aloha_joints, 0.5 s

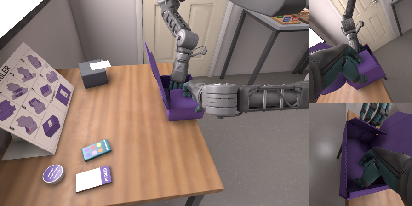R joints 54 14 -91 96 33 -59 42, 404 121 751, -7 -7 -100, 65 75 -10, 52, tips 15 14 124, 21 82 126, 4 80 125, -13 80 122. L joints 13 45 -13 91 100 -93 -86, 432 282 832, -6 -29 -96, 17 94 -29, 50, tips 15 -13 125, 21 -76 125, 4 -80 125, -13 -81 121. Torso joints 327. Base. Camera 742 674 1275, -26 -67 -69, -94 34 2
[0.235, 0.782, -0.228, 1.591, 1.753, -1.630, -1.502, 0.52, 0.015, -0.013, 0.125, 0.021, -0.076, 0.125, 0.004, -0.080, 0.125, -0.013, -0.081, 0.121, 0.938, 0.250, -1.596, 1.678, 0.584, -1.031, 0.732, 0.54, 0.015, 0.014, 0.124, 0.021, 0.082, 0.126, 0.004, 0.080, 0.125, -0.013, 0.080, 0.122, 0.327, 0.000, 0.000, 0.000]

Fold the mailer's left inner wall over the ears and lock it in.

[0.228, 0.768, -0.346, 1.677, 1.531, -1.525, -1.430, 0.55, 0.015, -0.013, 0.125, 0.021, -0.082, 0.125, 0.004, -0.081, 0.126, -0.012, -0.081, 0.121, 0.934, 0.243, -1.606, 1.663, 0.596, -1.043, 0.725, 0.55, 0.015, 0.014, 0.124, 0.021, 0.082, 0.126, 0.004, 0.080, 0.126, -0.013, 0.081, 0.122, 0.326, 0.000, 0.000, 0.000]
